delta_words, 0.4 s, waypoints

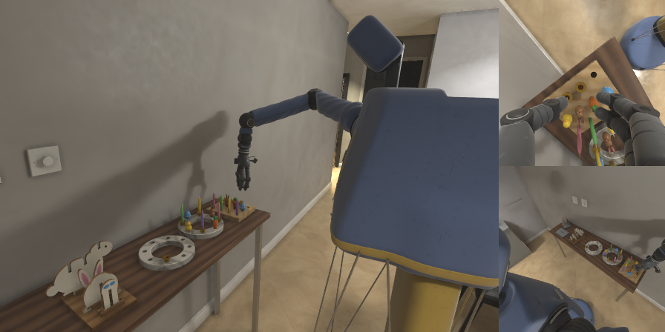R -31 515 1466, -5 100 -8, 33 -6 -94, 47, tips 0 -35 176, 15 34 178, -15 34 178. Base. Camera 659, 1 26 96, 100 -3 0

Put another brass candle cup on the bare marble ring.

R left 1 down 53 near 1 close 8t500502500i500497501m500497501 B500500500
